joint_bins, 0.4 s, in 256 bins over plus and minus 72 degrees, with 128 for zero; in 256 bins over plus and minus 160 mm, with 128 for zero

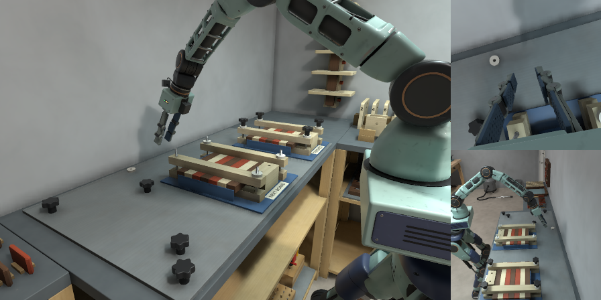R joints 4 50 -21 77 37 32 -33, 727 -193 128, 45 -7 -89, -15 -99 0, 39. Torso joints 366. Base. Camera 147 590 401, 38 -87 -32, -92 -40 0

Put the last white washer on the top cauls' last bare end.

118 148 121 97 123 140 151 71 128 128 128 128
